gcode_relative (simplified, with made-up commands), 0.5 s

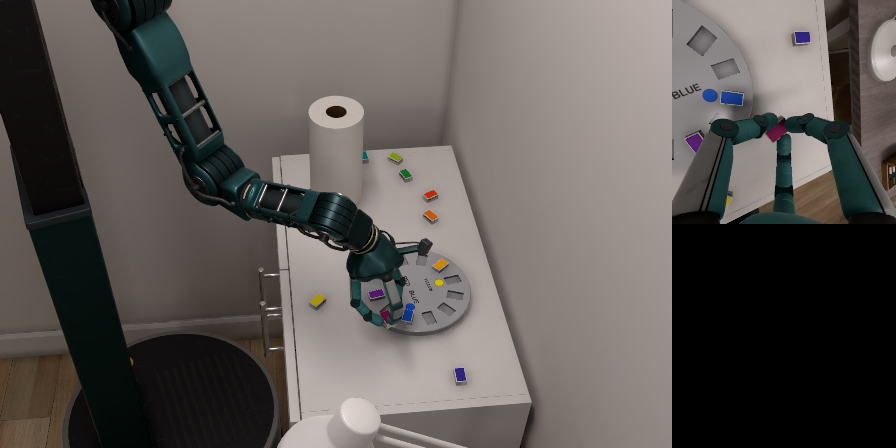R 378 -396 84, 10 -42 -90, -82 -54 16, 14, tips 0 -18 152, 9 5 148, -16 9 152. Base. Camera -79 -1288 1255, 27 67 -69, 93 -37 0

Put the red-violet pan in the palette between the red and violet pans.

G91 G1 X16.3 Y55.7 Z-4.5 A-1.5 B-0.1 C19.4 S0.4
